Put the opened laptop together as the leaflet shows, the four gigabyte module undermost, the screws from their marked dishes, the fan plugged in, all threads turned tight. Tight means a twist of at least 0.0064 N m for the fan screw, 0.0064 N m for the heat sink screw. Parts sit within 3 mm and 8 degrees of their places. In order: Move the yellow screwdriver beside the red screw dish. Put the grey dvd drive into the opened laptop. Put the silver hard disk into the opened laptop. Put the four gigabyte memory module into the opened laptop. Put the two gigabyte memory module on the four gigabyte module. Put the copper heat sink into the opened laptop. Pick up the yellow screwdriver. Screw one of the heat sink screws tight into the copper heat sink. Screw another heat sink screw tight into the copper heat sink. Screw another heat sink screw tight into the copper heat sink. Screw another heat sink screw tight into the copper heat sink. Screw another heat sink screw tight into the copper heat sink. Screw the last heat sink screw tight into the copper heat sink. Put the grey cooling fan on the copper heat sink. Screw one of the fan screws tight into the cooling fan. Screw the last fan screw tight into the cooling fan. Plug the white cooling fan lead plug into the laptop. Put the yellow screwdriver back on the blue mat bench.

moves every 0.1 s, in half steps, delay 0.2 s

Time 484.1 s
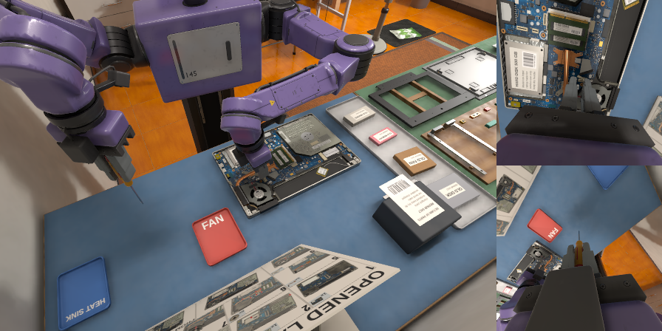C551 R440586321499600500401500514016e379532377 L504632355519598509546500411013e560580401

hold
hold
R505490506496486498500 L496484498498488507500
R511480511493472498500 L491468495497474515504
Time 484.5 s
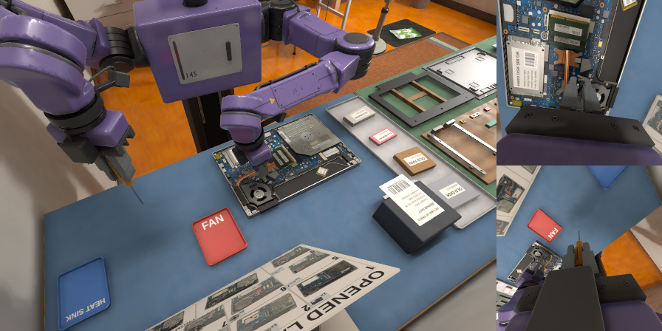C551 R440586321499600500401499514016e379532377 L504631355519598509545500411013e560579401

R520478520486448496500 L481452489497454528500e517486512
R528482529480430498500 L474444487500436538503e522490515
R533492532474414500500 L468440482503424546500e529498521
R536498536471406502500 L464438480510416551503e529500521
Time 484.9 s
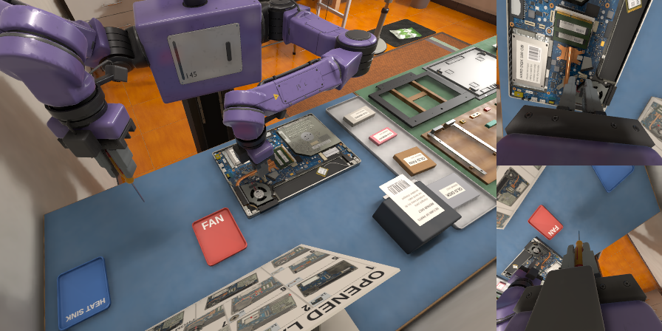C551 R442584322501600497400501503016e377532378 L503628354512599510554502416017e561577402

R538504536471402505500 L463440478516412553500e530504522
R540508537469402509500e473528491 L461440480522412554503e526506520
R540510537467402513500e478528492 L461440480529414553500e525508519
R541512539467402516500e483528491 L461442480536418553503e521512517
